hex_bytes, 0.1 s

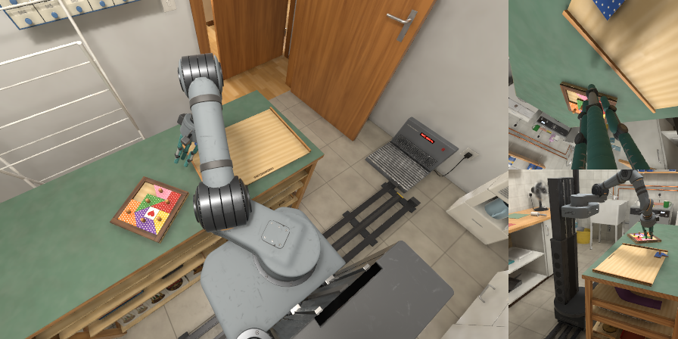R -292 744 522, -48 84 -26, 74 54 39, 30. Base. Camera 840, 0 84 54, 100 0 0

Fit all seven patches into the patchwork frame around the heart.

8FD8D878C80980E823C41800800800
